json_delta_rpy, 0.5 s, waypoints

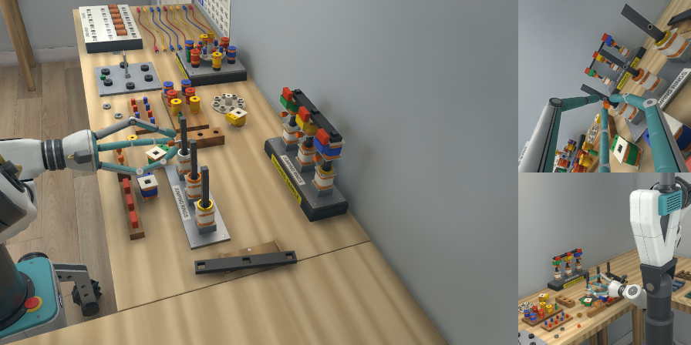R 471 -148 106, 99 -9 -6, -6 0 -100, 22, tips 0 -18 200, 15 9 200, -15 8 199. Base. Camera 285 -829 630, 39 65 -65, 89 -45 8

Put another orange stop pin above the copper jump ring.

{"arm": {"position": {"x": -25.9, "y": 12.2, "z": -3.3}, "rotation": {"roll": 1.0, "pitch": 10.7, "yaw": 0.1}, "thumb": {"thumb_x": 0.0, "thumb_y": 0.1, "thumb_z": 0.0}, "index": {"index_x": -0.3, "index_y": -0.1, "index_z": 0.2}, "middle": {"middle_x": 0.6, "middle_y": -0.3, "middle_z": -0.1}}}
